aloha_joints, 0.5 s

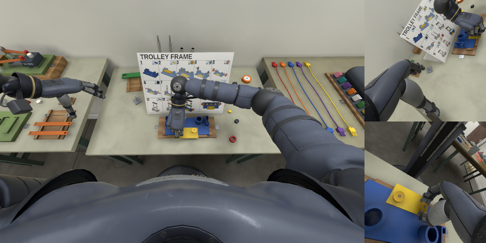R joints 62 13 -86 87 99 -92 -99, 356 10 44, 0 0 -100, -99 13 0, 21, tips 15 29 124, 24 64 125, 7 66 124, -10 40 66, -21 39 59. L joints 87 101 -88 129 99 -53 -16, 380 351 223, 0 0 -100, -77 64 0, 96, tips 15 12 123, 21 -106 124, 4 -106 125, -13 -107 122, -28 -104 102. Torso joints 641. Base. Head 0 63. Camera 113 1 612, 45 0 -89, 0 -100 0
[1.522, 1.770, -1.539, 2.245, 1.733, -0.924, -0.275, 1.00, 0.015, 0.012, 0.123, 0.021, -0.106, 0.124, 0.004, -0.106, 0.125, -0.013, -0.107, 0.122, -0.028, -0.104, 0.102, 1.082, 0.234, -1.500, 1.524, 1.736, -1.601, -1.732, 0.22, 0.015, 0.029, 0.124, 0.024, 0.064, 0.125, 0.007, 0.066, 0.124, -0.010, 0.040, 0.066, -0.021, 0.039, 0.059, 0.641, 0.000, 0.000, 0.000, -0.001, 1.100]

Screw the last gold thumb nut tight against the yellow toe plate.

[1.520, 1.770, -1.544, 2.243, 1.732, -0.919, -0.278, 1.00, 0.015, 0.012, 0.123, 0.021, -0.106, 0.124, 0.004, -0.106, 0.125, -0.013, -0.107, 0.122, -0.028, -0.104, 0.102, 0.965, 0.485, -1.414, 1.803, 1.543, -1.156, -0.972, 0.04, 0.016, 0.044, 0.120, 0.022, 0.056, 0.123, 0.006, 0.059, 0.122, -0.010, 0.040, 0.061, -0.021, 0.040, 0.054, 0.642, 0.000, 0.000, 0.000, -0.002, 1.100]
